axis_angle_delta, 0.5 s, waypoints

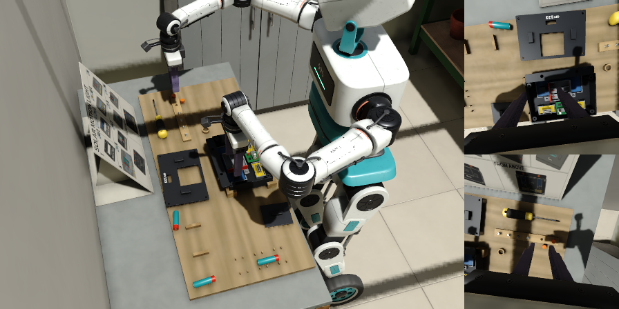R 567 -294 985, 1 0 -100, 8 -100 0, 37. L 431 89 973, 0 0 -100, 9 -100 0, 79. Base. Camera 665 1165 2312, -13 -63 -76, -98 20 0

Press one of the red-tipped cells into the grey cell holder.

right position: 0.0 0.0 0.0; rotation: 0.12 -0.71 -0.70 0.8
left position: 5.1 11.0 0.1; rotation: 0.16 0.26 -0.95 1.3; gripper: 3.9
base: 0.0 0.0 0.0
